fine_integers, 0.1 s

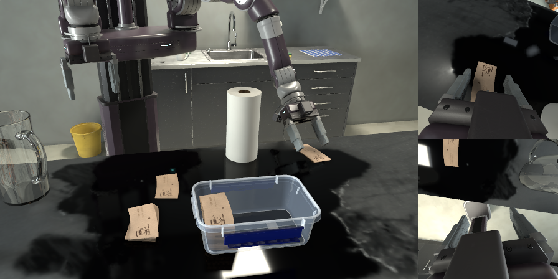R 433 -248 208, 0 0 -100, 0 -100 0, 94. L 670 280 33, 73 -10 -67, -13 -99 1, 76. Camera 1259 -400 445, -78 46 -42, 50 86 0
43347,-24758,20804,31408,13,-33,9400,67047,28044,3290,28150,-1760,12415,7600

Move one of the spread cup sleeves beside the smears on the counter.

43332,-24760,20806,31410,13,-18,9400,67031,28163,2900,28152,-1758,12415,7600
